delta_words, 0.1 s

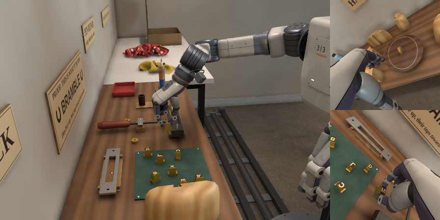R -10 438 859, 2 100 1, -97 2 -25, 6, tips 15 31 124, 16 60 126, 7 44 67, -10 40 59, -21 40 54. L 242 269 337, 0 100 0, 96 0 29, 96, tips 15 12 123, 21 -106 124, 4 -106 125, -13 -107 122, -28 -104 102. Base. Camera 539, -1 42 91, 100 3 0

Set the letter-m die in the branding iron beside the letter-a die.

R right 10 up 3 away 58 cw 4 tipright 2 close 6t501514496i502487495m500500497r500501498l500501499 L up 1 away 1 tipaway 0 B500500500
